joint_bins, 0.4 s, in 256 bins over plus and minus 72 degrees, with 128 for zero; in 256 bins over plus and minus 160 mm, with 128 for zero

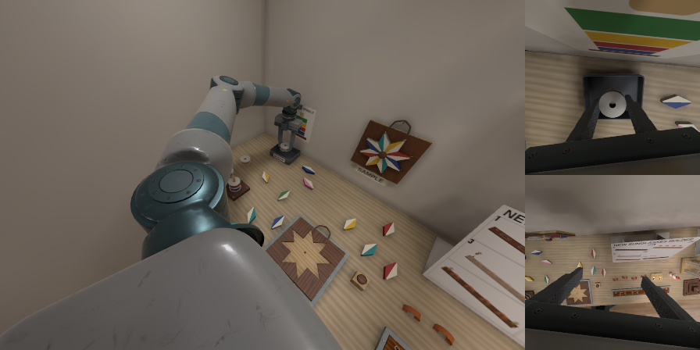R joints 125 -5 -127 28 -40 105 -152, 723 -39 528, 0 0 -100, 0 -100 0, 128. L joints 88 66 -107 61 -82 72 -159, 597 682 69, 0 0 -100, 45 -90 0, 55. Torso joints 733. Base. Head 60 46. Camera 96 73 658, 35 59 -73, 86 -50 0

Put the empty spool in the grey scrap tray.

128 128 128 129 128 128 128 255 121 125 129 124 130 122 126 105 128 128 128 128 128 128
